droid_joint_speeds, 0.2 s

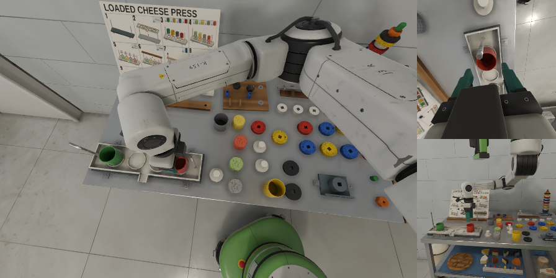R joints 24 71 -97 112 -111 91 29, 640 220 130, 0 0 -100, -86 51 0, 67. Torso joints 488. Base. Head -24 69. Camera 493 172 583, 33 -15 -93, -41 -91 0

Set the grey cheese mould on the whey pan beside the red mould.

[0.00, 0.01, 0.12, 0.05, 0.05, 0.12, 0.01, 0.29, 0.000, 0.000, 0.000, 0.00, 0.00, 0.00]
